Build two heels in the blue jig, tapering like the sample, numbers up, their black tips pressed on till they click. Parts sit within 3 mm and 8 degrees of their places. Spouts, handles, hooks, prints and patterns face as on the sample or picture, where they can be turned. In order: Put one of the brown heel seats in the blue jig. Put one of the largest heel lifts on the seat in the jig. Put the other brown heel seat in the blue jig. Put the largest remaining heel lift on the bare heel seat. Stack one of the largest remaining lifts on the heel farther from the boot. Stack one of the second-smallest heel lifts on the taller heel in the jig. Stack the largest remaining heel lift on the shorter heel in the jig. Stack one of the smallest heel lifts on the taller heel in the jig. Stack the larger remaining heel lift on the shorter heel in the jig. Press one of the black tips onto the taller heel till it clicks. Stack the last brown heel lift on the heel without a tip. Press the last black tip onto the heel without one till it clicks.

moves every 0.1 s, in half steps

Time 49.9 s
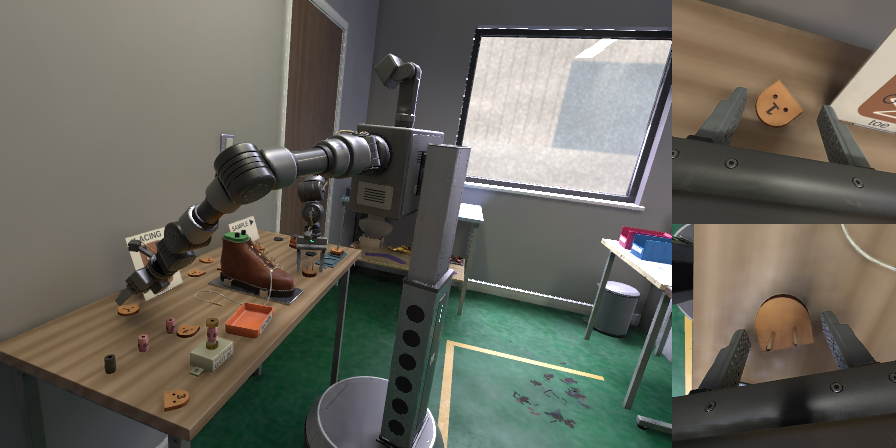C515 R494633567502599483401500488072e500540634 L379625476434572522531500595071e462529438

hold
hold
hold
hold
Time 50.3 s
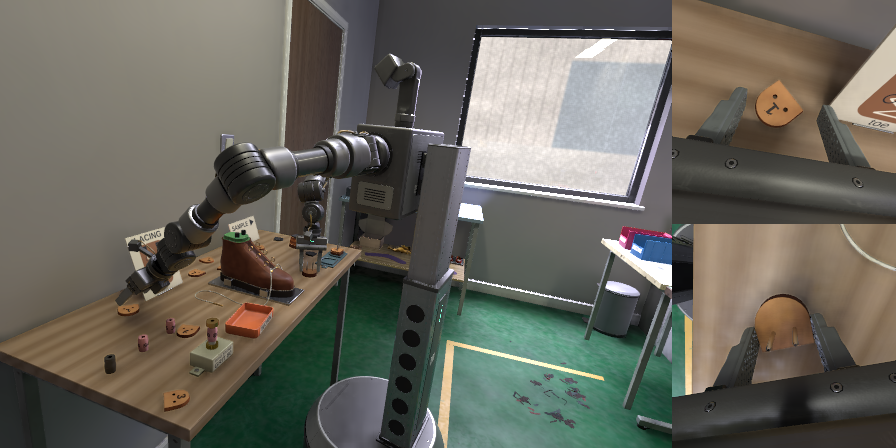C515 R494633567502599483401500488053e500540634 L379625476434572522531500595071e462529438

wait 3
R503482502499504502490
R504466505499510502490
R505462511500520500490
R507470515500530500500
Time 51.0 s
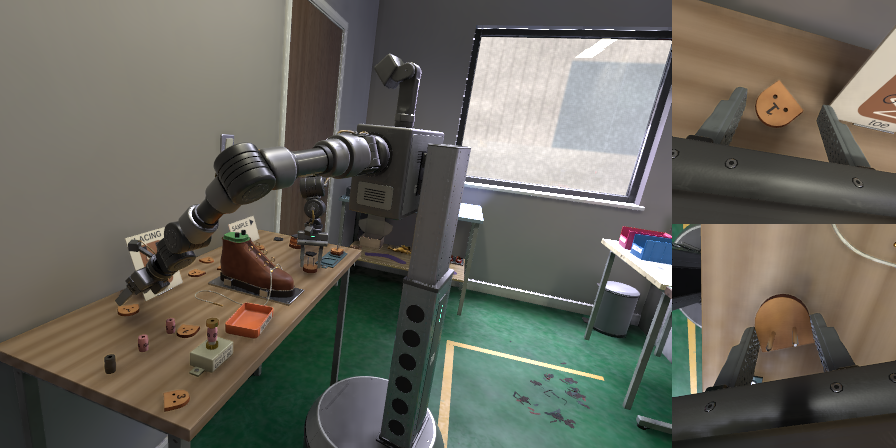C515 R495628568500598483400500495052e500537636 L379625476434572522531500595071e462529438

R510482517500536500500
R511490520500540500500
R512496521500540500500
R512496521500542500500
